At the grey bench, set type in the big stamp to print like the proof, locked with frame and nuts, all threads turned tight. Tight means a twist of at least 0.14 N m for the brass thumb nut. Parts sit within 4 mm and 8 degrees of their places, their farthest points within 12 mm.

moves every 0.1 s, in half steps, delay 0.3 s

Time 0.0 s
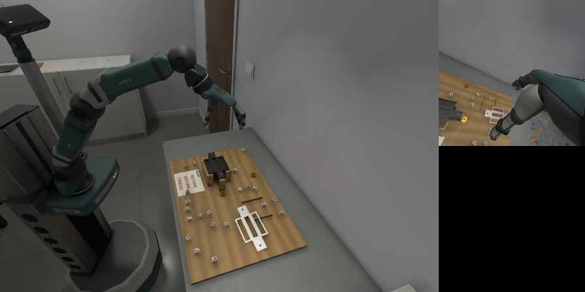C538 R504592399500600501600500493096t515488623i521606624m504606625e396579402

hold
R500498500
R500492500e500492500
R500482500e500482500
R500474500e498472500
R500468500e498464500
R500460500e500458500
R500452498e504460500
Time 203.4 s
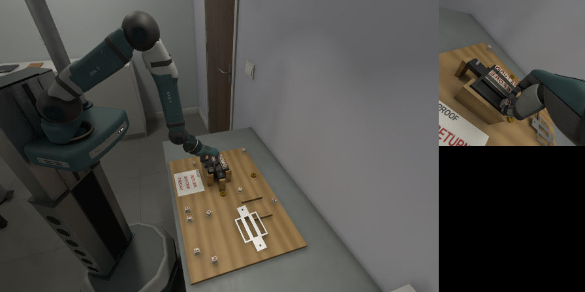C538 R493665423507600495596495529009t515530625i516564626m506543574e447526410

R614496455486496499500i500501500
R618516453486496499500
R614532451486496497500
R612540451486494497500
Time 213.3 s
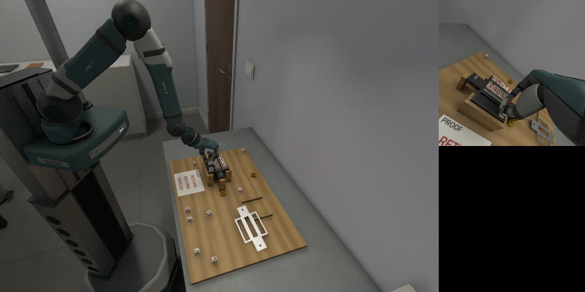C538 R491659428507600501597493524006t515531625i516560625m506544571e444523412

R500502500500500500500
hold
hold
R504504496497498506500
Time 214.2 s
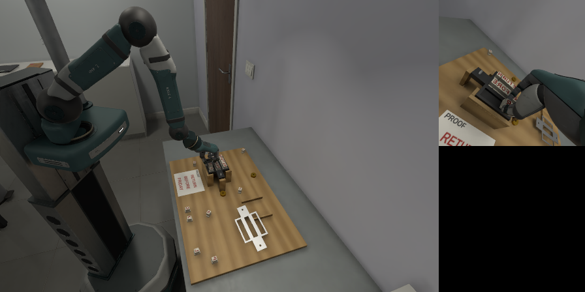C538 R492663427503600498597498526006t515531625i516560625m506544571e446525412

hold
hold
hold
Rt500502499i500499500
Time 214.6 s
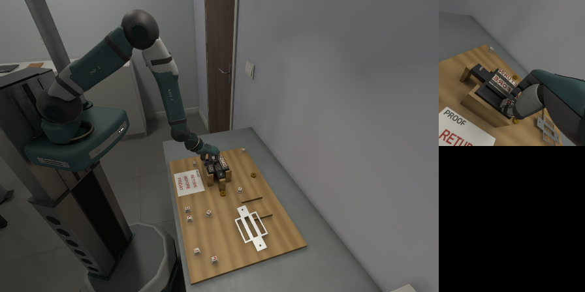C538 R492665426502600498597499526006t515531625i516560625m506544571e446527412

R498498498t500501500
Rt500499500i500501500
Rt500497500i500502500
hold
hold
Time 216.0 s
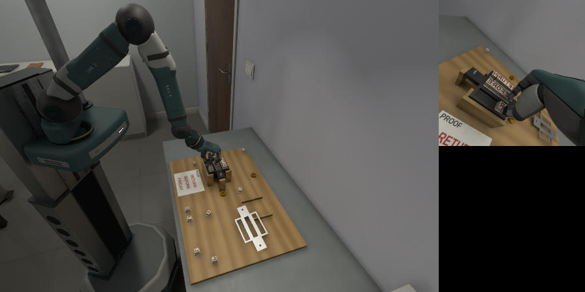C538 R498660423501600502599499515013t515527625i515566626m506544574e445523408

R564578454516532499500
R545584466512522497500
R532572477508514497500
R519548484504508498500
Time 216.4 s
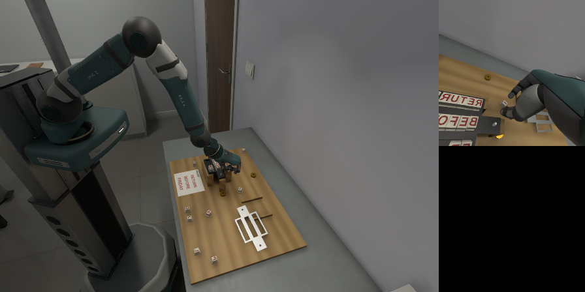C538 R517666411503598518598500482014t515527625i515567626m506544574e454536401

R511528489
R505512493
hold
hold
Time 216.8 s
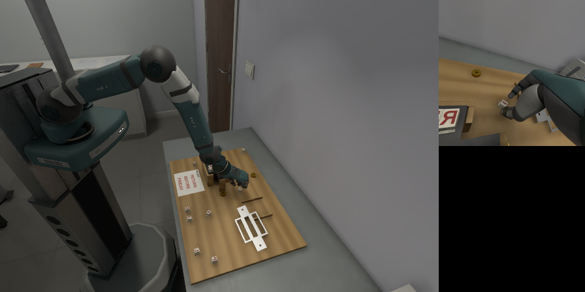C538 R524679407506597523596501472014t515527625i515567626m506544574e459547399

hold
R502508502
R504514504
R505518506
R505516506t500507500i500494500
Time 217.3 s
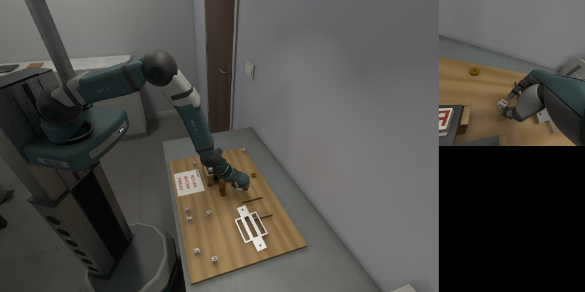C538 R524680407506597523596500472014t515527625i515567626m506544574e459549399

hold
R500502500t500507500i500494500
Rt500506500i500494500
Rt500502499i500497499m500500499
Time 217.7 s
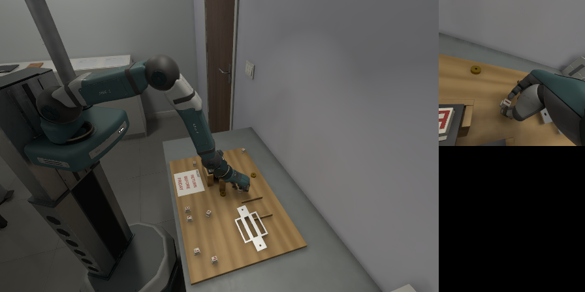C538 R525684408506597523596500473008t515531625i515563626m506544574e460551399

Rt500502499
R496494498t500503499i500497499m500500498
R473464488
R445434475500504500500
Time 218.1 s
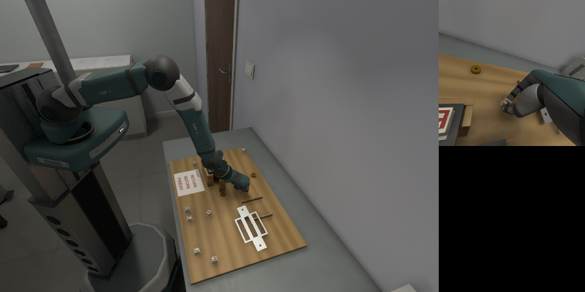C538 R525684408506597523596500473003t515534625i516560626m506544574e460551399

R424436465500506500500
R414460460500508500500
R412502460498508502500
R416536460498508502500
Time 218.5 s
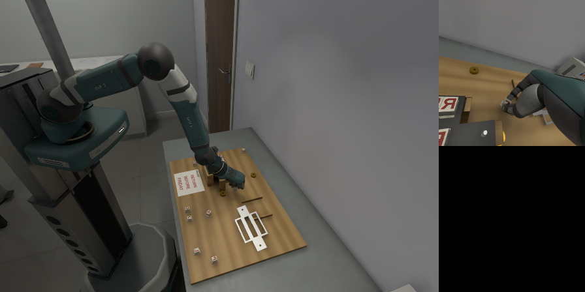C538 R515673403507597522595500470003t515534625i516560626m507544572e456539397

R429548467500508500500
R445542473500506500500
R462534481500504502500
R475528486502508500500
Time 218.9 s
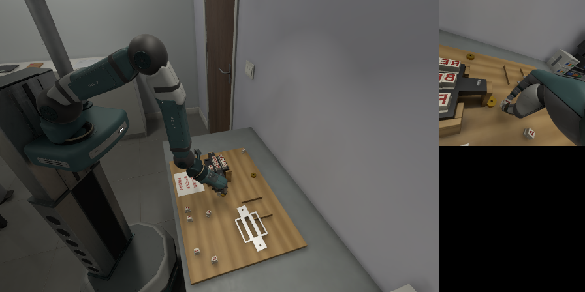C538 R498678395509597521594500465003t515534625i516560626m507544572e456540391

R485520491519526490500
R489514495536546479500
R492510497545554470500
R492508497545548466500m500500499
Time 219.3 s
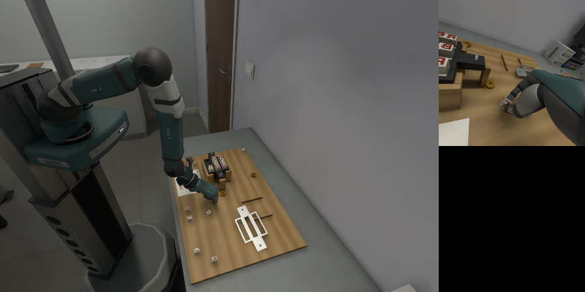C538 R493683393510597523591500459003t515534625i516560626m507544572e458544389

R496506498530530475500t500501500i500499500m500500499
R498502498513512489500t500499500i500501500m500500501
Rt500497500i499503500m500500501
R500500500500500500500t500495500i499505500
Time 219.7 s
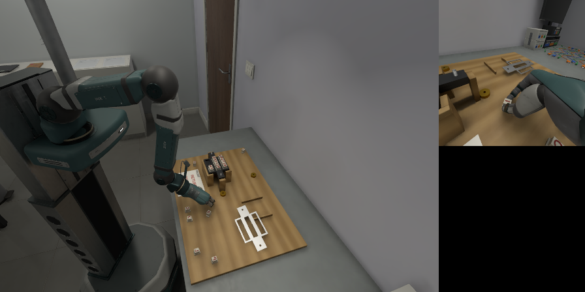C538 R492685393542580542571500429003t515534625i515560626m507544571e461557387

Rt500492500i499508500m500500501
Rt501494500i500506500
Ri500503500
Rt500499500m500499501
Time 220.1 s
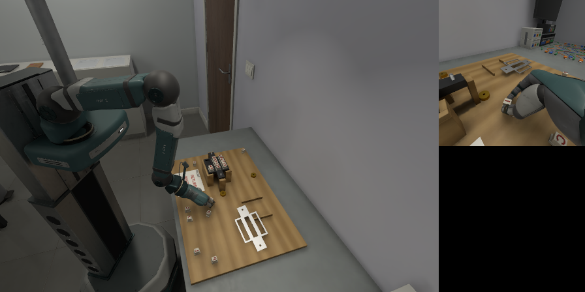C538 R492685393544579543570500429010t515529625i515565626m507544573e462558387

hold
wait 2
R506496501476476518500
R511492505453450537500
R511488507445436537500
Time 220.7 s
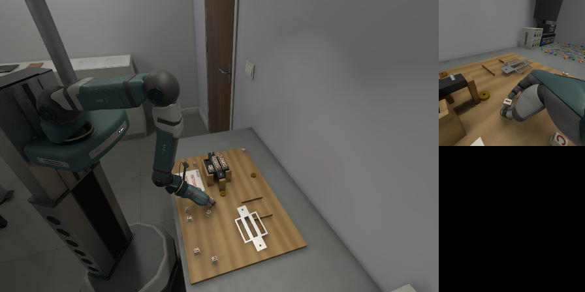C538 R492685393544579543570500429015t515526625i515567626m507543574e461558387

R509488509445430529500
R507492509446426521500
R505494510445424513500
R499498510446424503500
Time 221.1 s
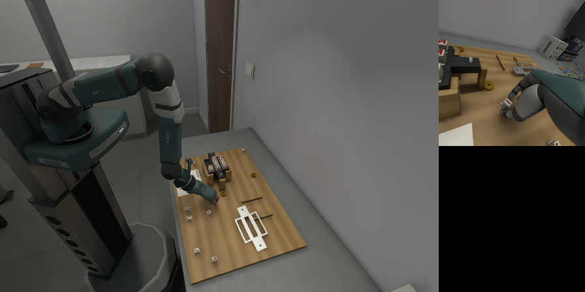C538 R493684393509598520593499464015t515526625i515567626m507543574e458545390

R497500512445424495500
R495504511445426487500
R493506511444428479500
R491508509443434469500
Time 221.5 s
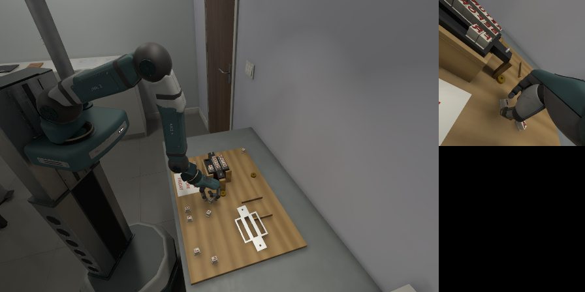C538 R493683394504598482598499520015t515526625i515567626m507543574e457543394

R489510507444442465500t500507500i500493500
R490506505464466475500
R496502500t500507499i500492499
Rt500506499i501494499
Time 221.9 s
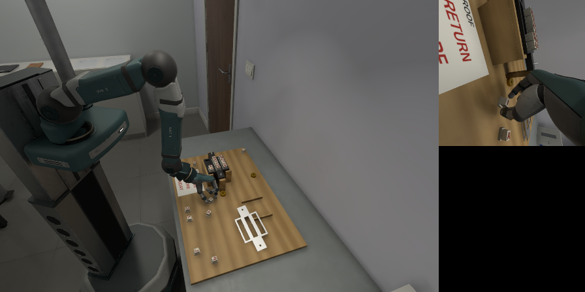C538 R492684394538580454577500563013t515527625i515566626m507543574e460551398

R500500500500500500500t500503499
Rm500500498
R500500500504504502500
R504500498521518514500i500497499
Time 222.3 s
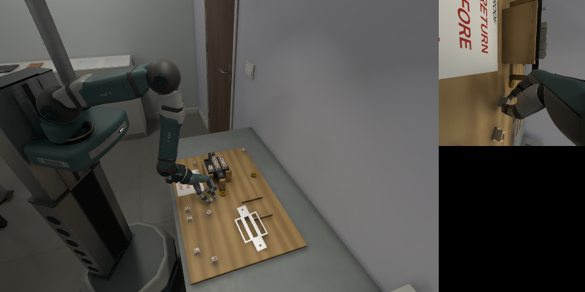C538 R492684394544575451574500568005t515532625i515561626m507543574e461554398

R506498497538536525500m500500499
R508496497549548526500
R506498497548554522500
R504498498548556516500
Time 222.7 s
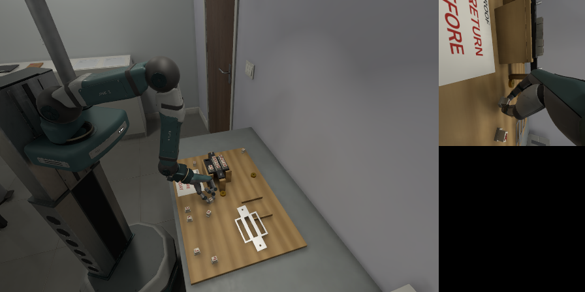C538 R492684395531585458582498557005t514531624i515560626m507543572e460550397

R502500496547558510500t501502500i500498500
R501500494546558502500t500501500i500499500
R502500496542554498500t500499500i500501500
R500498498t500497500i500503500
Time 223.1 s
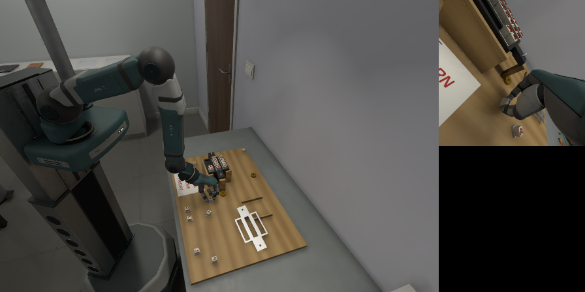C538 R492684395508598484598495519006t514531625i515560626m507543572e458545394

R500496500504504500500t501504499i501496499m499500502
R500496500496494498500m500500501
R500492504m499500500
R499456528500492500500i500496499m500500499
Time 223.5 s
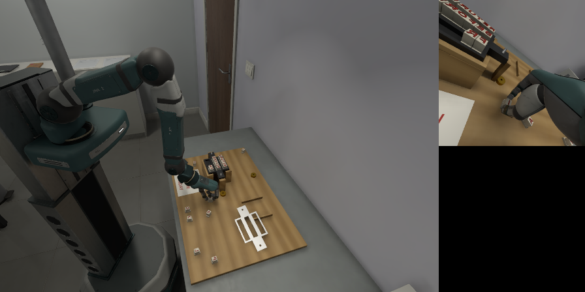C538 R492684395507600500600493495008t514530625i516561626m507543572e458545393

R495414557500486500500
R493392575500482500500m500500499
R494394583500480500500
R495416593502478502500
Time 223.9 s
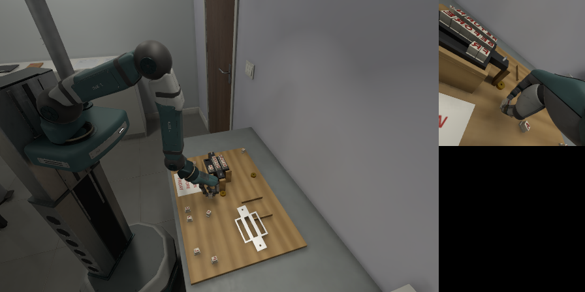C538 R492675401507600499600493501005t515531624i516560626m506543572e454536397

R493442601502476502500
R493478599502478502500
R494506587502480500500
R497524555
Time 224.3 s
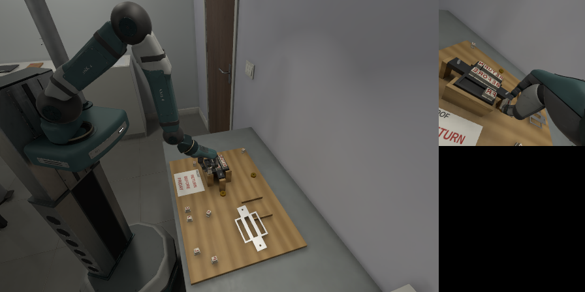C538 R491657419507600501598493517005t515531625i516560626m506543572e442520407

R498528522
R498526504
R500516502500500500500
R500508502
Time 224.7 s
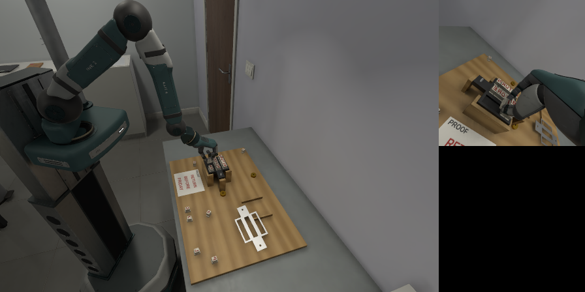C538 R490660431507600502596493526005t515531625i516560626m506543572e443523414

hold
hold
hold
R501504494
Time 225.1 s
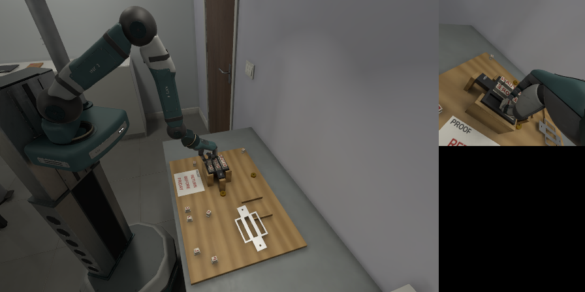C538 R490662431507600502596493526005t515531625i516560626m506543572e445525415

R505510487498500498500
R505514489
R502514496
R500510498
hold
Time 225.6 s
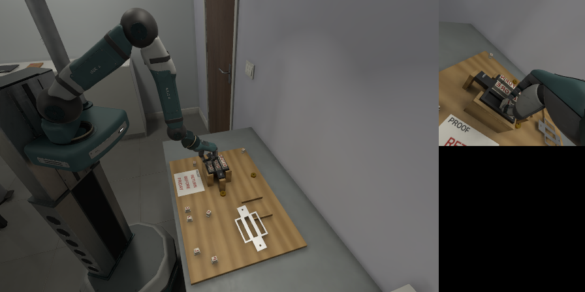C538 R491664430507600501596493526005t515531625i516560626m506543572e446527414

hold
hold
hold
Rt500503499i501497499
Rt500501500i500499500
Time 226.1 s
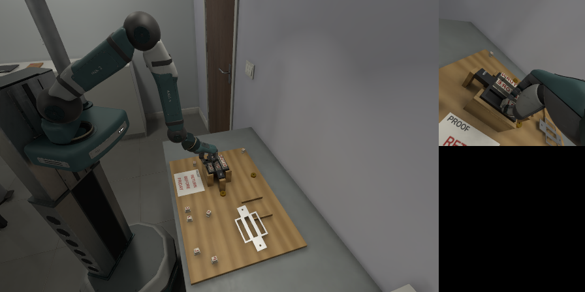C538 R491665429507600501596493526005t515531625i516560626m506543572e447528414

R498500500t500499500i500501500
Rt500497500i499503500
hold
hold
